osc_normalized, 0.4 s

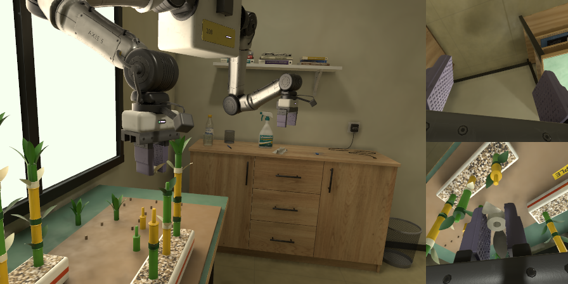R 353 -564 294, 0 0 -100, -2 -100 0, 20. L 273 264 309, 0 0 -100, 0 -100 0, 94. Base. Camera 758 -923 441, -58 79 -18, 80 60 4

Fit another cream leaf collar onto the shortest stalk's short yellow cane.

[0.039, 0.007, -0.275, 0.002, -0.001, -0.007, 1.00, 0.000, 0.000, 0.000, 0.000, 0.000, 0.000, -1.00, 0.000, 0.000, 0.000]
